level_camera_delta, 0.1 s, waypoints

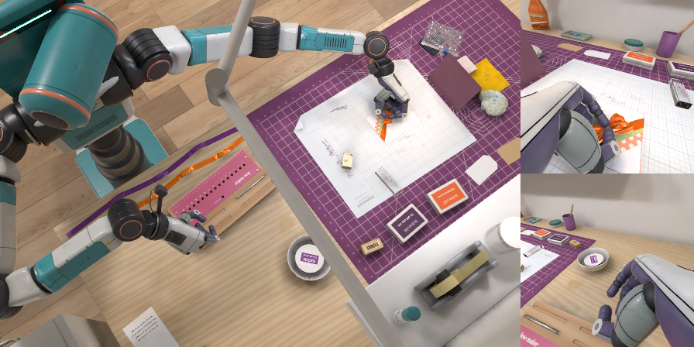R -124 1221 303, 41 77 49, 71 7 -70, 1, tips 17 33 104, 18 62 104, 6 36 87, -9 32 78, -18 32 70. L 372 1362 648, -25 73 -64, -94 -3 33, 0, tips 19 -38 104, 20 -55 103, 7 -32 73, -7 -29 66, -17 -30 58. Camera 1372, 0 94 33, 100 0 0

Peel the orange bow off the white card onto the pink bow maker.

R500500500500500500499t501500499i500500500m501500500r501500499l500501500 L499497500494500502500t500498498i501504498m500500500r500500499l501500502
